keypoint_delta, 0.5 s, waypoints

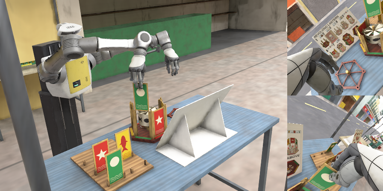R -47 420 1229, -2 100 -4, -35 -5 -94, 0, tips 17 41 134, 26 56 136, 8 57 135, -11 42 66. L 142 477 1614, 0 100 0, -47 0 88, 40, tips 14 -23 134, 26 -78 135, 7 -79 135, -11 -43 71. Base. Camera 728, -2 36 93, 100 7 0

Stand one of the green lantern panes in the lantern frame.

R500597502500500497500499497t502513495i498492497m499494497r500500500 L500500500498500504502500497t500501500i500500500m500500500r500500500 B500500500
